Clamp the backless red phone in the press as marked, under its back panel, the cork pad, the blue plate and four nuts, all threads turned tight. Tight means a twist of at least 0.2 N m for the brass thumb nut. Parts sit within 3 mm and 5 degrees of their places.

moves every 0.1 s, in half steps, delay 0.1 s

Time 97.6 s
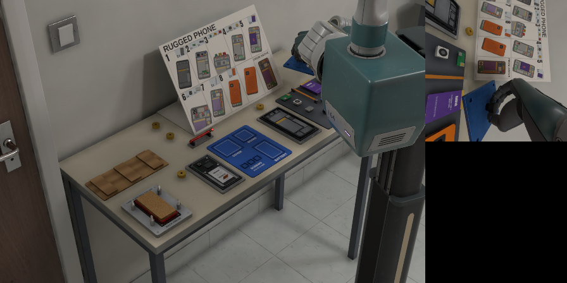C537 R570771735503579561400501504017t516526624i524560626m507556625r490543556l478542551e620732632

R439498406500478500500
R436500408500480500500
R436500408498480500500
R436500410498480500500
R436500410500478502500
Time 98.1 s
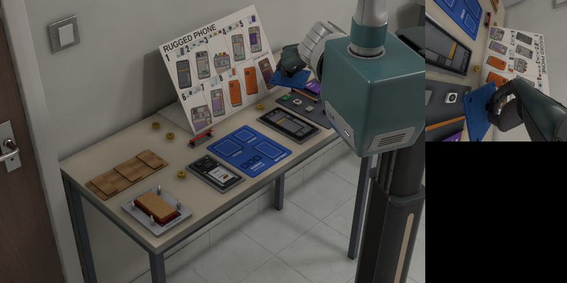C537 R554771711492579560401501485017t516526624i524560626m507556625r490543556l478542551e625735620

R436498410500478502500e518486485
R438498410500480500500e532456505
R440498413500480500500e536438522
R438498410500480500500e526442530
R436498410498480502500e509470523
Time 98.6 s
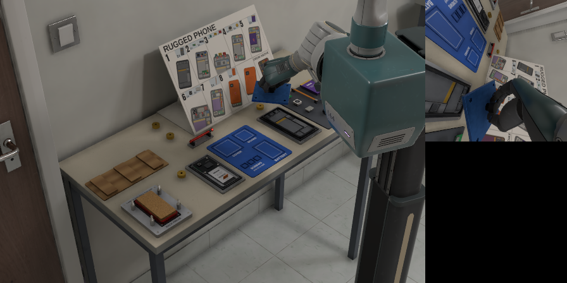C537 R537771687481579558406501467017t516526624i524560626m507556625r490543556l478542551e631728617

R436500410498478502500
R438500410500478500500
R438498408500480500500
R438498410500480500500
R438498410500480500500
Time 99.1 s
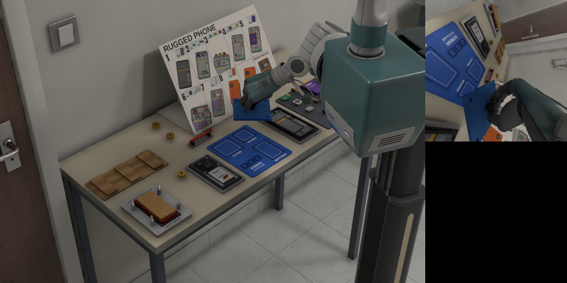C537 R520771664470579553413501450017t516526624i524560626m507556625r490543556l478542551e630728620

R438498412500480500500e463544508
R438498410498480500500e461538518
R438500410498480500500e457536525
R438500410500480500500e450540522
R436498412500480502500
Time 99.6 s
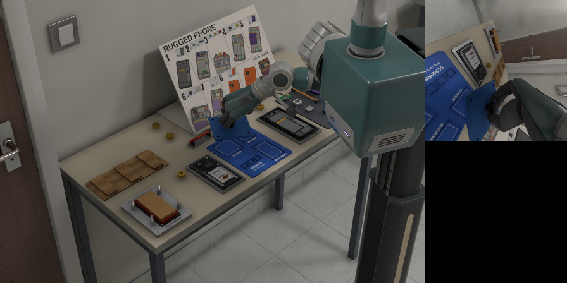C537 R502771638460579546425501434017t516526624i524560626m507556625r490543556l478542551e618741623

R436496412500478502500e437530543
R438498410498478500500e433522555
R440500411498480500500e423528542
R440498411500480500500e416534528
R440498411500480500500
